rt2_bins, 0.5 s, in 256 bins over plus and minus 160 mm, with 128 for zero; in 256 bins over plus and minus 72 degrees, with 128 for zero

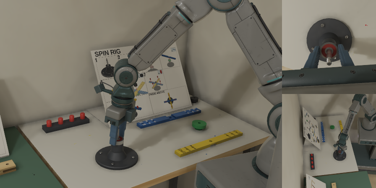R 371 389 75, 8 7 -99, 67 -74 1, 41. Camera -607 749 641, 85 -38 -37, -39 -92 5

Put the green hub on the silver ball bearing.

0 127 126 143 128 128 128 121
